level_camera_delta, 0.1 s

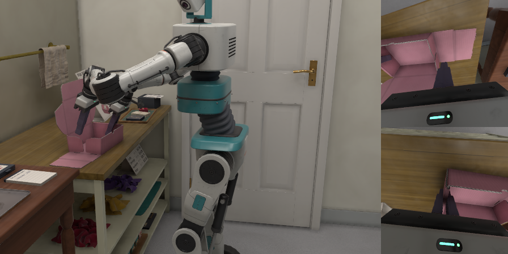R -380 543 1871, -42 90 11, -25 0 -97, 9. L -449 463 1615, -36 92 17, -25 8 -96, 0. Base. Camera 577, 0 26 96, 100 -1 0

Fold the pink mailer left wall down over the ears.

R507500528500500500491 L497528463493499504500 B500500500
